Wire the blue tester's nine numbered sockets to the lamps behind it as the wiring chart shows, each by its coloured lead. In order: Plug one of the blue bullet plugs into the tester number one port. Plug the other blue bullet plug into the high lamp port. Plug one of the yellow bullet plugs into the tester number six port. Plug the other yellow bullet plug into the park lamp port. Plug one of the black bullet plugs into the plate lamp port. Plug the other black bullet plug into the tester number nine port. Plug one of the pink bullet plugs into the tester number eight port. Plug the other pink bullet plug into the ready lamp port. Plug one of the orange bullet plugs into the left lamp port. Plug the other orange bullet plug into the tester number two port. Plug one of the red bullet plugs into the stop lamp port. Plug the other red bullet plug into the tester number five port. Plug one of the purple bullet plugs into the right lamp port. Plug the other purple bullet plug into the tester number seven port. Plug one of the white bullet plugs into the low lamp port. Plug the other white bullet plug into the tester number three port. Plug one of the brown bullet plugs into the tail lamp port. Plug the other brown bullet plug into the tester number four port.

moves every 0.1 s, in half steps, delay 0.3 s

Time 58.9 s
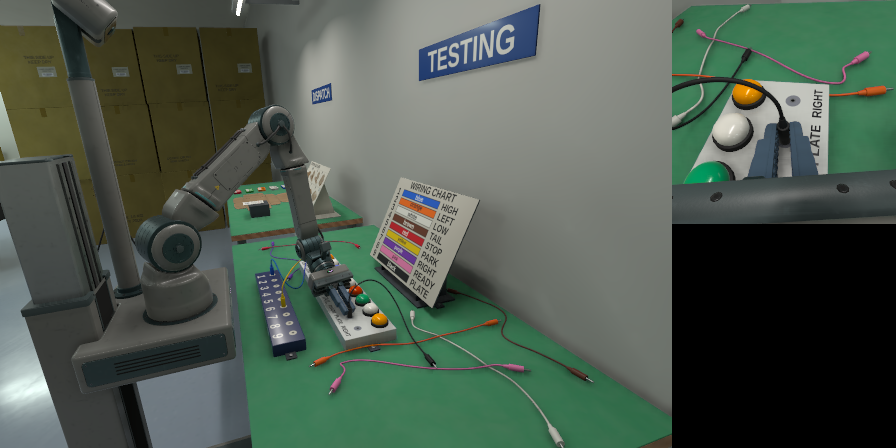C516 R502619455544549424413501450010e459504495

R500510500506498505500
R500502500505498504500
R500496500502500503500
hold
hold
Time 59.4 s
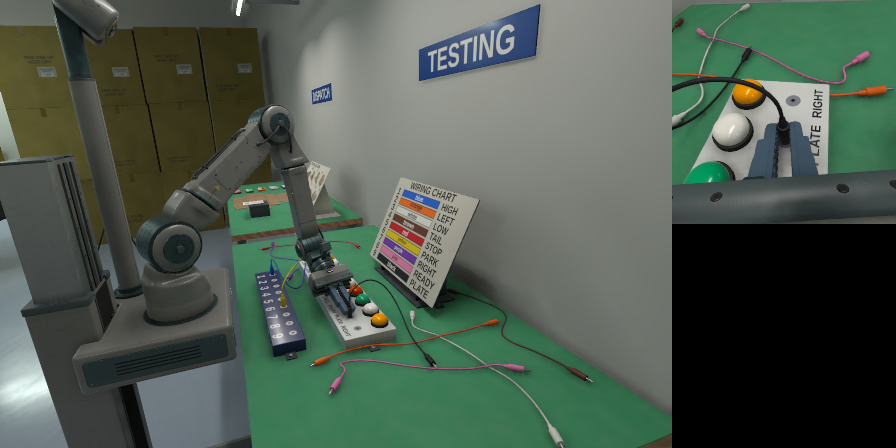C516 R502619455544550425414501450010e459504494

R498494501500500500517
hold
R498498501
hold
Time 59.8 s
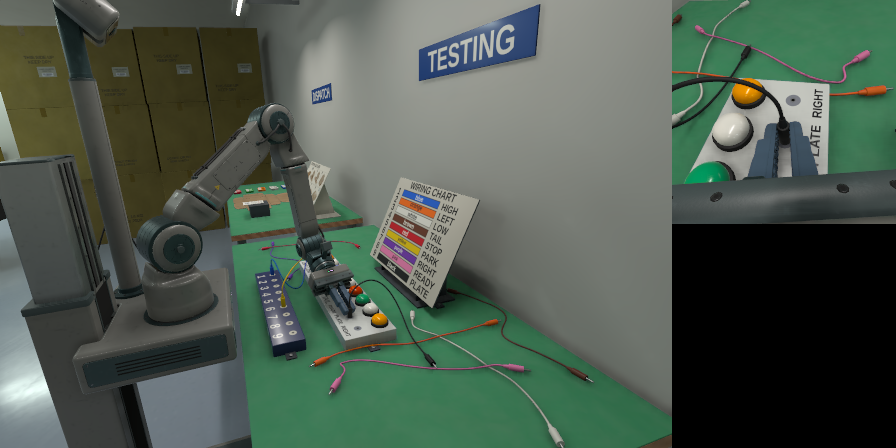C516 R502618455543551425413500450025e458503494

R500500503
R490488517
R482472533
R471448549502500499500
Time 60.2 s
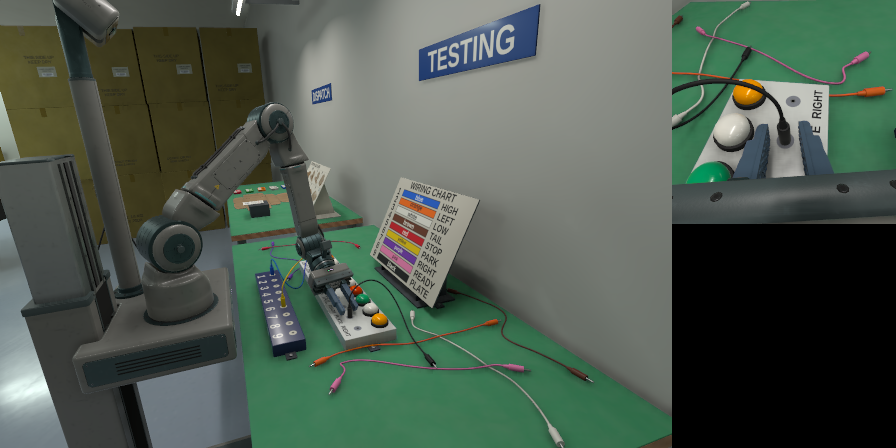C516 R502618456543550425413500450027e458503494

R469428555503502500500
R479414545507504502500
R496412525511508505500
R529430486514510505500
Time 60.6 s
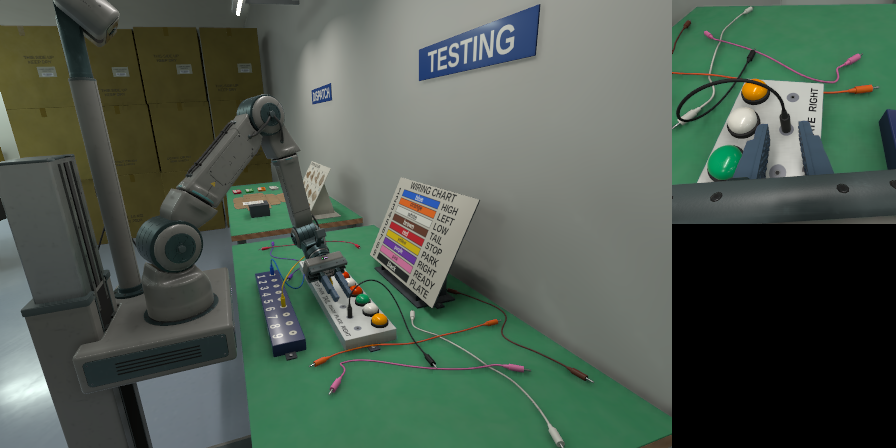C516 R496605466543552426413501450027e449494491

R559454452514510505500
R576478432511510505500
R578490428511508505500
R578498428511508505500
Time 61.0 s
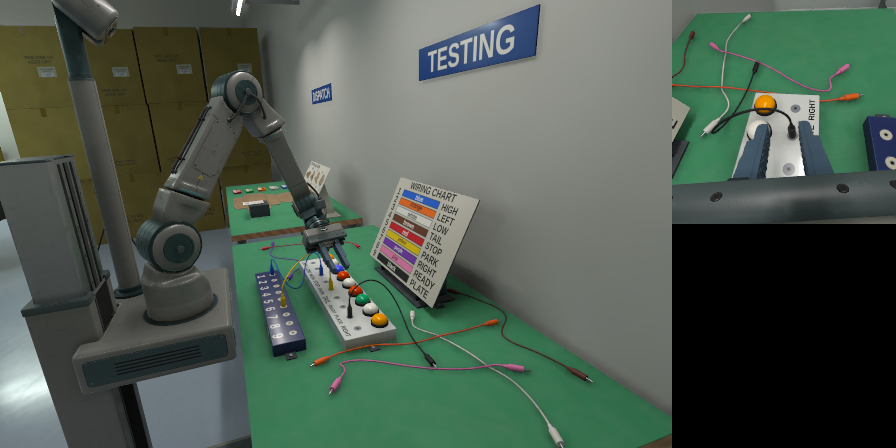C516 R502593464537559428410502456027e443483478

R577506426514508505500
R576518427514510505500
R573532431511510505500
R571548438511510505500
